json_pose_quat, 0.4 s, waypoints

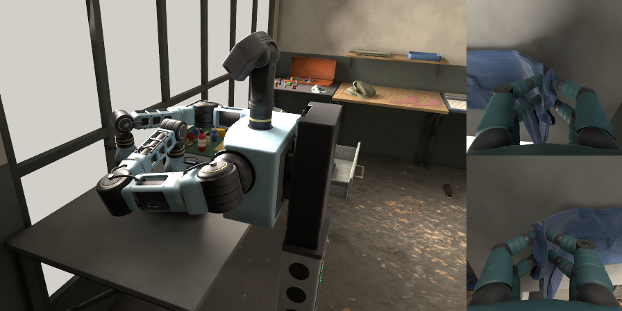R 545 -68 905, 0 -7 -100, -3 -100 7, 3, tips 19 -11 128, 19 8 127, -19 10 128, -19 -8 128. L 349 -65 904, 0 -6 -100, 0 100 -6, 1, tips 18 10 128, 19 -7 127, -19 -8 128, -19 10 129. Base. Camera -192 886 1512, 31 -86 -40, -94 -35 3
{"right": {"position": [0.545, -0.068, 0.905], "rotation": [0.034, 0.999, -0.014, -0.001], "gripper": 0.003, "thumb": [0.019, -0.011, 0.128], "index": [0.019, 0.008, 0.127], "middle": [-0.019, 0.010, 0.128], "ring": [-0.019, -0.008, 0.128]}, "left": {"position": [0.349, -0.065, 0.904], "rotation": [0.002, 0.002, -1.000, 0.031], "gripper": 0.001, "thumb": [0.018, 0.010, 0.128], "index": [0.019, -0.007, 0.127], "middle": [-0.019, -0.008, 0.128], "ring": [-0.019, 0.010, 0.129]}, "base": [0.000, 0.000, 0.000]}

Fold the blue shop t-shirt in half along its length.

{"right": {"position": [0.546, -0.083, 0.919], "rotation": [0.020, 1.000, -0.014, -0.003], "gripper": 0.000, "thumb": [0.019, 0.011, 0.116], "index": [0.019, -0.023, 0.106], "middle": [-0.019, -0.023, 0.105], "ring": [-0.019, 0.024, 0.105]}, "left": {"position": [0.350, -0.081, 0.918], "rotation": [0.001, 0.002, -1.000, 0.018], "gripper": 0.000, "thumb": [0.018, -0.012, 0.116], "index": [0.019, 0.024, 0.105], "middle": [-0.019, 0.024, 0.105], "ring": [-0.019, -0.024, 0.104]}}
